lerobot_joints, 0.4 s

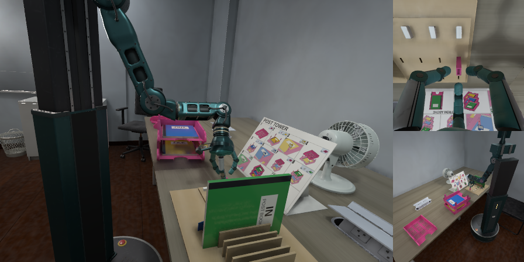R joints -32 16 74 -34 -97 -63, 459 169 840, 16 13 -98, -13 99 11, 36, tips 0 -27 153, 23 13 153, -22 13 153. Torso joints 789. Base. Camera 584 -561 1211, -32 91 -27, 94 35 7
{"j1.pos": -32.1, "j2.pos": 16.4, "j3.pos": 74.2, "j4.pos": -34.5, "j5.pos": -96.7, "j6.pos": -63.4, "grip.pos": 24, "thumb_x.pos": 0.0, "thumb_y.pos": -26.7, "thumb_z.pos": 152.7, "index_x.pos": 22.5, "index_y.pos": 13.0, "index_z.pos": 152.6, "middle_x.pos": -22.5, "middle_y.pos": 13.0, "middle_z.pos": 152.7, "t1.pos": 788.7, "forward.pos": 0.0, "left.pos": 0.0, "turn_left.pos": 0.0}

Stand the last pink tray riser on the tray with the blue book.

{"j1.pos": -32.6, "j2.pos": 17.0, "j3.pos": 71.6, "j4.pos": -34.7, "j5.pos": -95.6, "j6.pos": -62.0, "grip.pos": 24, "thumb_x.pos": 0.0, "thumb_y.pos": -26.6, "thumb_z.pos": 152.6, "index_x.pos": 22.6, "index_y.pos": 12.9, "index_z.pos": 152.6, "middle_x.pos": -22.4, "middle_y.pos": 12.8, "middle_z.pos": 152.6, "t1.pos": 788.7, "forward.pos": 0.0, "left.pos": 0.0, "turn_left.pos": 0.0}
